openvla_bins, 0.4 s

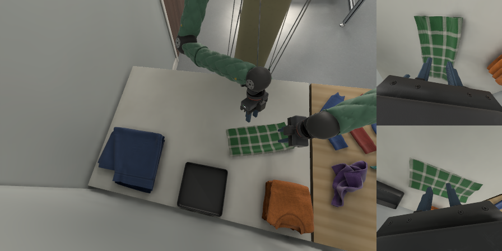R 287 -39 806, 16 62 77, 80 -53 26, 34. L 398 43 760, -12 21 97, -9 97 -22, 36. Base. Camera 881, -13 -35 -93

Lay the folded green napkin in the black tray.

138 135 131 135 140 145 78 111 138 134 129 145 179 83 128 128 128
